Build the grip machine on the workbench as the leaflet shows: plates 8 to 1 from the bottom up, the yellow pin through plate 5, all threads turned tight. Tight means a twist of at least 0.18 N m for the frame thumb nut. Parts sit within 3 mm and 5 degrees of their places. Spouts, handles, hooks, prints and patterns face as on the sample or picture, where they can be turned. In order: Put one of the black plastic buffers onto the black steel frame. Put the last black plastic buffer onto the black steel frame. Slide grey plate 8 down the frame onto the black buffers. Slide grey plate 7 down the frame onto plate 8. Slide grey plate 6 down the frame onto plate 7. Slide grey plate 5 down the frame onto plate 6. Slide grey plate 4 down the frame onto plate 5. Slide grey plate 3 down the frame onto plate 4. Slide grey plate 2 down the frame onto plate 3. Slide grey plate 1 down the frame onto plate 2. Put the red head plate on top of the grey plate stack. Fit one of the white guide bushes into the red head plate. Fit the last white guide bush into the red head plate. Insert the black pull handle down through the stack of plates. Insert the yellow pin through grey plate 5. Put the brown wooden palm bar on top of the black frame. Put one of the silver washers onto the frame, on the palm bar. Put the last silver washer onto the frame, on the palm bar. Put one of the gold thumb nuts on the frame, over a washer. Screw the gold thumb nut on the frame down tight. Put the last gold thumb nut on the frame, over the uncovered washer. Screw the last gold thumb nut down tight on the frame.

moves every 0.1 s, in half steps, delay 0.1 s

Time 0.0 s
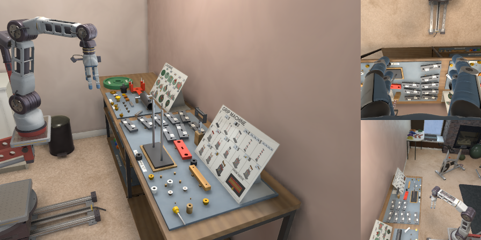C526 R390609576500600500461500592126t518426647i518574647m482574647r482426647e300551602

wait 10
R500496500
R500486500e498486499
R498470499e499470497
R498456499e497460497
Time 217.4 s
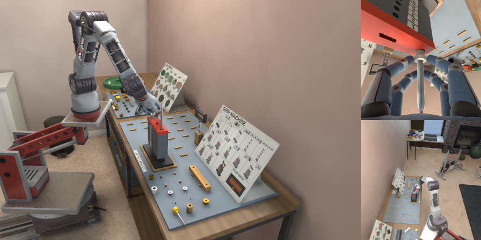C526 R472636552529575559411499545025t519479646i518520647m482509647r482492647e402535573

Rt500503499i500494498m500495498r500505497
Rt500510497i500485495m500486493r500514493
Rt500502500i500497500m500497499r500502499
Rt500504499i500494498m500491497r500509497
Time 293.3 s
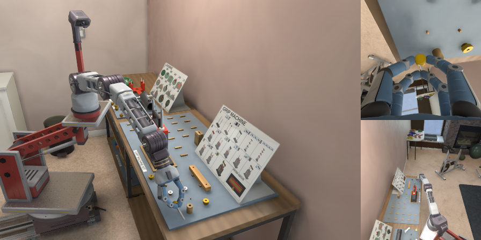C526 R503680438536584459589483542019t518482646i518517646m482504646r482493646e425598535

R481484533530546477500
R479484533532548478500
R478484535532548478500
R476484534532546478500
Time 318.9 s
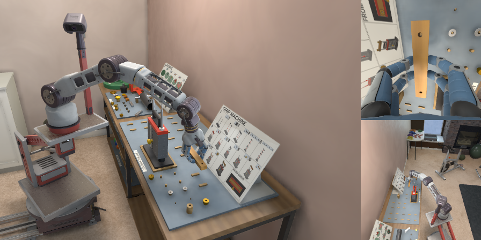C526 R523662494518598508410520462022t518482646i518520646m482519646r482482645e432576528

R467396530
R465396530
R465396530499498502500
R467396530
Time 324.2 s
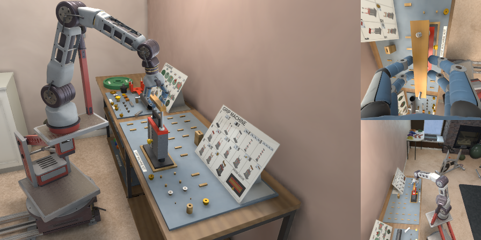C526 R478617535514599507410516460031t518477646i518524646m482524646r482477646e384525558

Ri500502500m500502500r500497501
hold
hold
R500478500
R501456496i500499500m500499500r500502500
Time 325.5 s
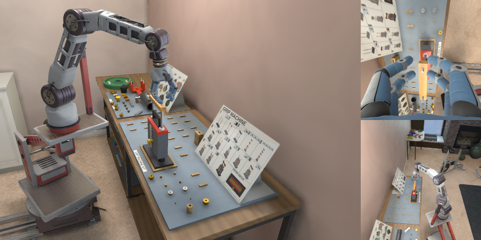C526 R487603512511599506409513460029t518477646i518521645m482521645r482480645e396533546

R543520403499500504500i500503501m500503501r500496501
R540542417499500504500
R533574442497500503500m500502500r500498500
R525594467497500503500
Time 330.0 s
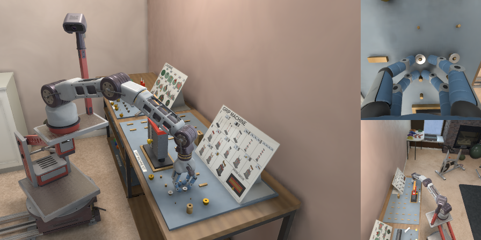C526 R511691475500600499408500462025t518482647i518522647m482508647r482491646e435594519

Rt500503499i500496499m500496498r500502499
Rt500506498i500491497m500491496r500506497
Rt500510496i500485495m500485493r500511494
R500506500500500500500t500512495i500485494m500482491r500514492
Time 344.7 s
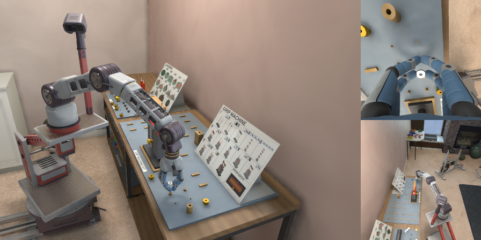C526 R497678463500600499403500477000t518494646i518506647m482516647r482483647e426580514

R488400549502494501500
R490402550502496501500
R490400550500496500500
R488402549500496500500t500502498
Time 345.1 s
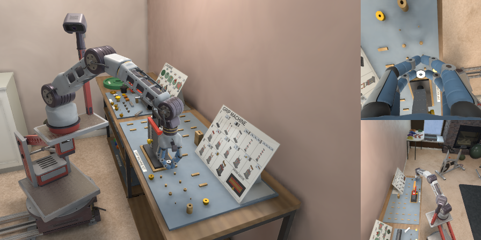C526 R495657473500600500404500473000t518494646i518507647m482516647r482483647e420564522

R490400550500494500500
R490402550502494501500
R490400548502496501500
R490402550502496501500t500503499
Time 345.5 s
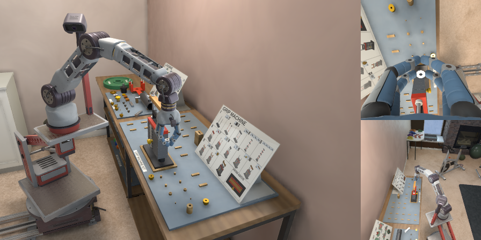C526 R493636484501600500405500470000t518493646i518506646m482516647r482483647e413551530

R490402550500494500500
R487402551499494502500
R487404555
R487410561502496501500
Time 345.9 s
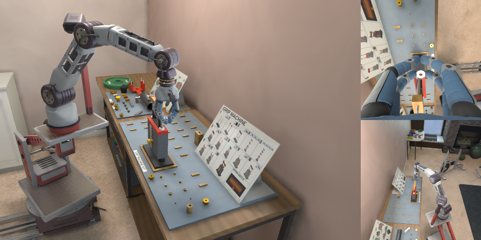C526 R490615494500600500406500466000t518493646i518506646m482516647r482483647e407542538

R486426572502494501500
R483448577500494500500i500497498
R485476567500496500500
R488496547
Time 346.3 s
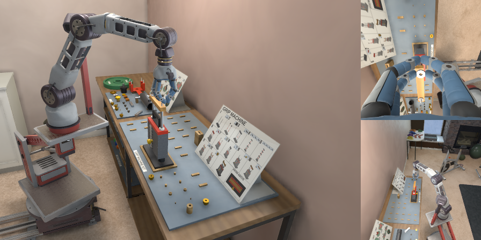C526 R487600509500600500407500463000t518493646i518506646m482516647r482483647e401535546

R496506522t500502499
R499502508
hold
hold
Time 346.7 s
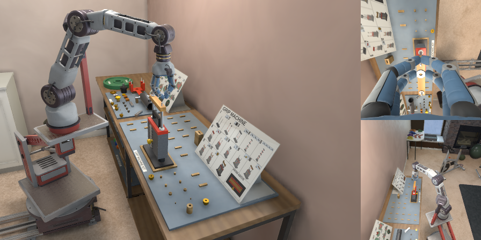C526 R486599515500600500407500462000t518493646i518507646m482516647r482483647e398533550

hold
R500510500
R500522500
R500528500
R500528500
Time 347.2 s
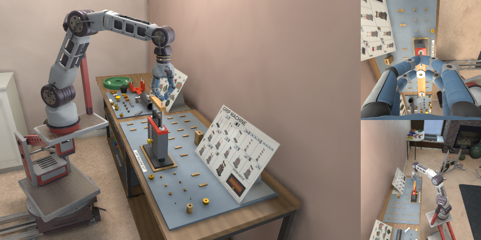C526 R486602515500600500407500462000t518493646i518506646m482516647r482483647e398533549

R500528500
R500528500
R500524500
R500516500
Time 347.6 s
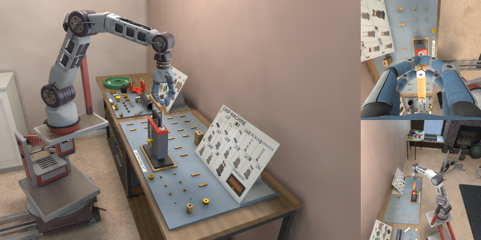C526 R486608515500600500407500462000t518493646i518506646m482516647r482483647e399534549

R500508500
hold
hold
hold
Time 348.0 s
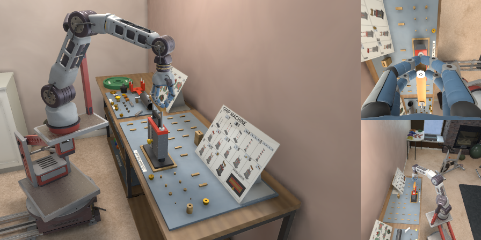C526 R486610515500600500407500462000t518493646i518506646m482516647r482483647e399534549

R500506500
R500514500
hold
hold
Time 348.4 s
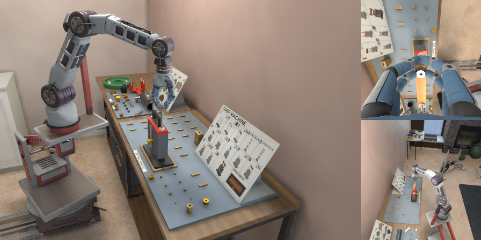C526 R486612515500600500407500462000t518493646i518506646m482516647r482483647e399534549

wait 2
Rt500498500i500502500m500497499r500503499
Rt500489501i500511501m500502500r500498500
Rt500484501i500516501m500506500r500495500
Ri500515501r500495500
Rm500505500
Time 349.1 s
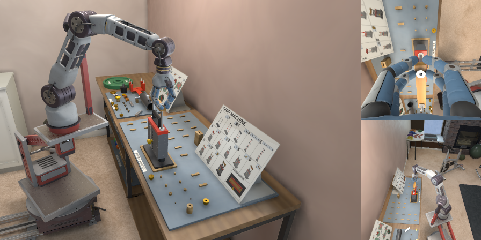C526 R486612515500600500407500462014t518484647i518514646m482518647r482481647e399534549

Ri500503500m500502500
hold
hold
Rt500501500i500499500
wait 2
R500482500
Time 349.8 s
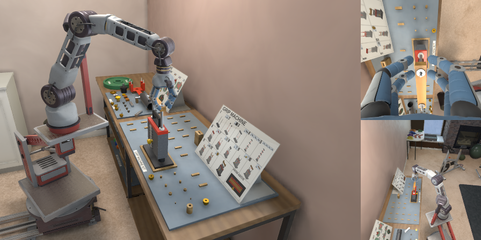C526 R486612515500600500407500462029t518478647i518522647m482522647r482478647e399534549

R497464497500496500500t500499500i500501500m500501500r500499500
R487460473500480500500t500495500i500504500m500504500r500496500
R476474450500462500500
R470496437500448500500t500497500
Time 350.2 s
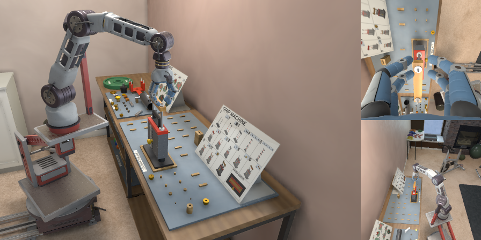C526 R484605512500600500411500453033t518475647i518524647m482524647r482476647e398533549

R472516440500442500500i500502500
R477538448500442500500
R481554461500442500500
R485568471500440500500
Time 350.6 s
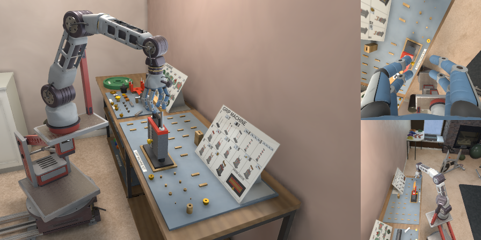C526 R479610500500600500437501422037t518474647i518526647m482526647r482474647e396533544

R490576477500440500500
R492580482498442499500
R490584481498442499500
R490584481500442500500
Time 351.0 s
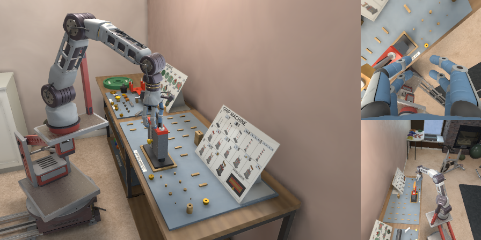C526 R476626495500600500475500403037t518474647i518526647m482526647r482474647e398536540

R492584482500442500500
R491582484500440500500
R492582482498440499500
R490584481498442499500
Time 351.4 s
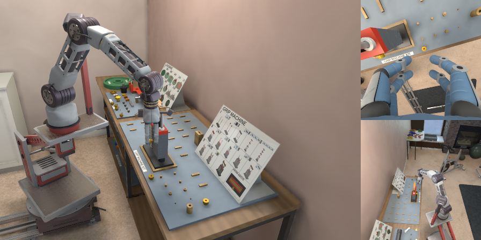C526 R474643492500600500518501402037t518474647i518526647m482526647r482474647e402539536

R492582482500442500500
R492582482500442500500
R492584482501442498500
R489582483501444498500
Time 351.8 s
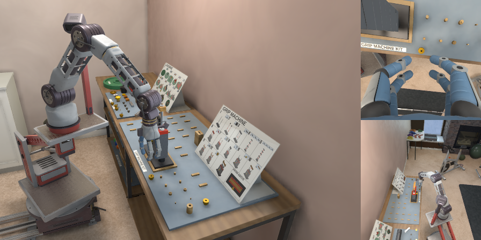C526 R473661488500600500557500418037t518474647i518526647m482526647r482474647e407545531

R491580484500450500500
R495568490500466500500
R498552495500484500500
R500526500498494499500
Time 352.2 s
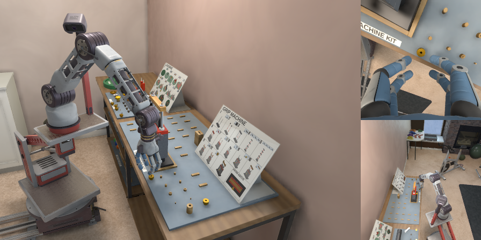C526 R471675485500600501578501438037t518474647i518526647m482526647r482474647e412553525

hold
R499500502
hold
R500502500
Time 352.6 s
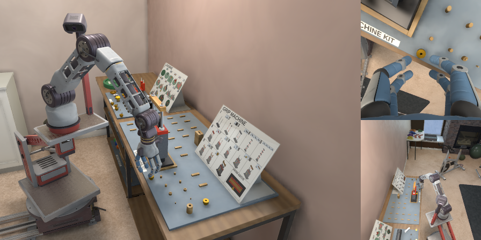C526 R471679485500600500580500440037t518474647i518526647m482526647r482474647e413554525

R501516498
R501534498
R500544500
R500542500
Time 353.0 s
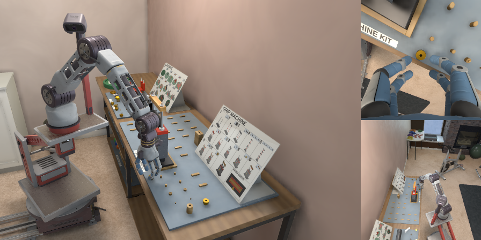C526 R471682485500600500580500440037t518474647i518526647m482526647r482474647e414556524

R500534500
R500526500
R500512500
hold
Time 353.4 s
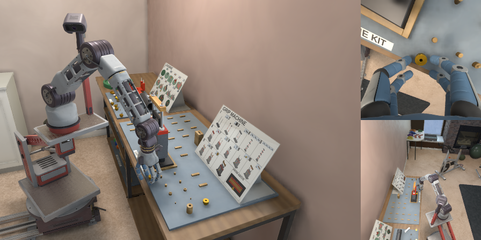C526 R471690485500600500580500440037t518474647i518526647m482526647r482474647e417560522

R500500500
Rt500504500i500496500m500495500r500504500
Rt500506500i500494500m500494500r500506500
Rm500494500
Rt500505500i500494500m500494500r500506500
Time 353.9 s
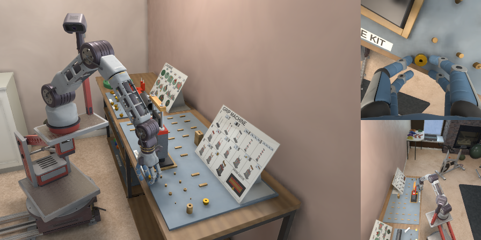C526 R471690485500600500580500440031t518477647i518524647m482523647r482476647e417560522

Rt500505500i500494500m500494500r500506500
Rt500505500i500494500m500494500r500506500
Rt500501500i500499500m500494500r500506500
Rt500500499m500494499r500506499
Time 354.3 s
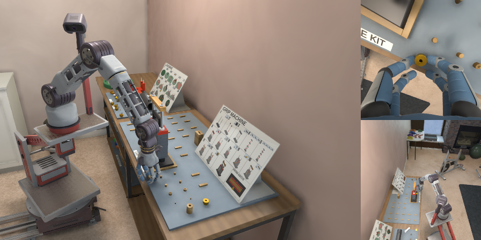C526 R471690485500600500580500440022t518481647i518519647m482516647r482483647e417560522

Rm500494499r500506499
Ri500499499m500494499r500506499
Rm500495500r500505500
Rm500496500r500504500
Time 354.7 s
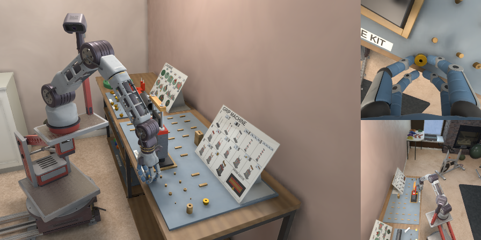C526 R471690485500600500580500440024t518480647i518520647m482510646r482489646e417560522

Rm500496500r500504500
Rt500503499i500495498m500497498r500503498
Rt500508497i500487496m500490495r500510495
Rt500513495i500480492m500483491r500517491
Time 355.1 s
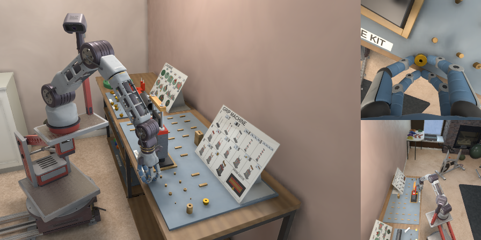C526 R471690485500600500580500440023t518481646i518519647m482506646r482493646e417560522

Rt500514495i500480492m500482491r500518491
Rt500514495
Rm500483491
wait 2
R500480500
R500456500500498500500
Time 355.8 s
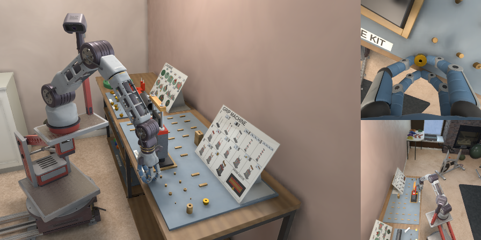C526 R471690485500600500580500440020t518482646i518517646m482505645r482494645e417560522

R501434503500482500500
R502426505502462501500
R503422508500448500500
R503422508500440500500
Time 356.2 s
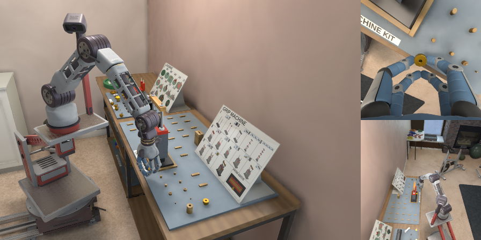C526 R472678485500600500587500451020t518482646i518517646m482505645r482494645e413554525

R503422510500438500500
R503424508500438500500
R505424508500438500500
R505424508502438501500
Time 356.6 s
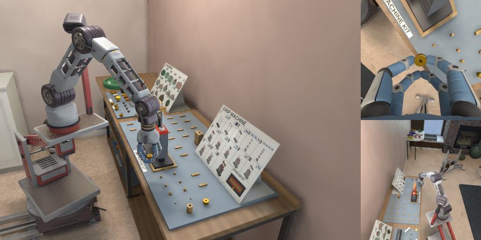C526 R472662487500600500600500493020t518482646i518517646m482505645r482494645e407546530

R503424510502438501500
R503424508500438500500
R503424508500438500500
R503424508500438500500
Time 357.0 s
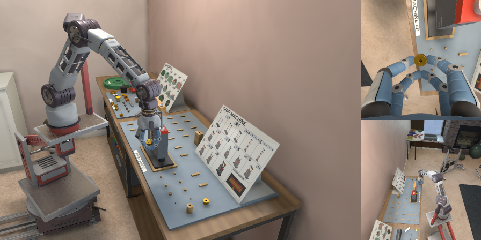C526 R473646489500600500593500537020t518482646i518517646m482505645r482494645e402541534

R505424508500438500500
R505424510500438500500
R505424510500438500500
R503424510500438500500
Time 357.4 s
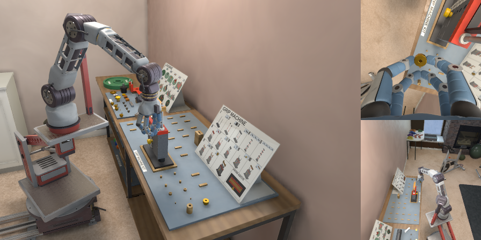C526 R474630491500600500567500574020t518482646i518517646m482505645r482494645e398537538

R503424508500438500500
R505424508500438500500
R507432515500438500500
R509438523500438500500
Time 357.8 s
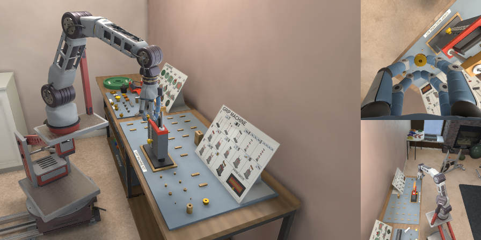C526 R474614493500600500528500596020t518482646i518517646m482505645r482494645e395534540

R512448530500438500500
R515456538500438500500
R520466548500438500500
R524474556500438500500
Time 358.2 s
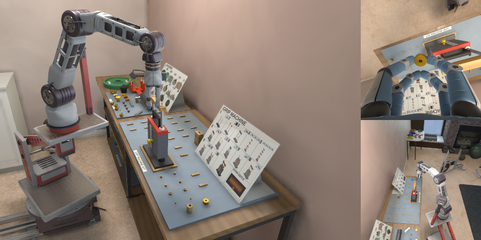C526 R477603499500600500484500599020t518482646i518517646m482505645r482494645e394533544

R527482564500438500500
R526486568500438500500
R527490568502440501500
R525492563502444501500
